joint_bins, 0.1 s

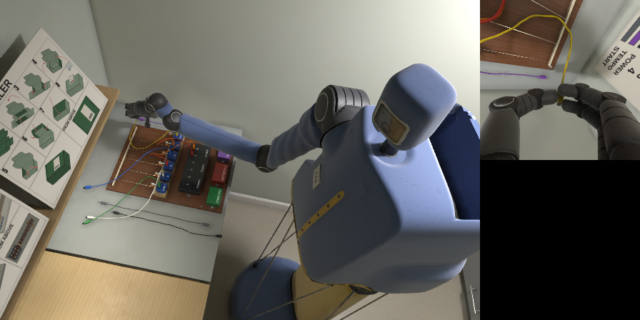R joints 8 17 15 99 26 -80 -44, 756 -669 158, 41 -42 -81, 91 14 38, 1, tips 0 -14 160, 15 6 158, -15 14 161. Torso joints 934. Base. Camera 511 478 1557, -13 -54 -83, -99 5 12

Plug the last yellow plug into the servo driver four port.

133 127 134 120 114 126 113 0 128 128 128 128 128 128 128 128 128 128 128 128 128
